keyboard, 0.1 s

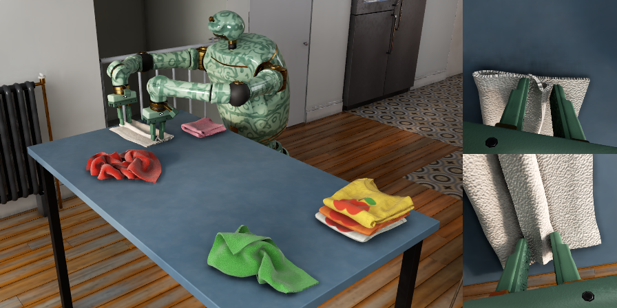R -441 725 2019, 8 99 -10, -74 -1 -67, 25. L -285 723 1841, -10 99 11, -79 -1 -61, 25. Base. Camera 1553, 0 40 92, 100 0 0

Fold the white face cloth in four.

R> a1 s1 z3 L> a1 s2 z2
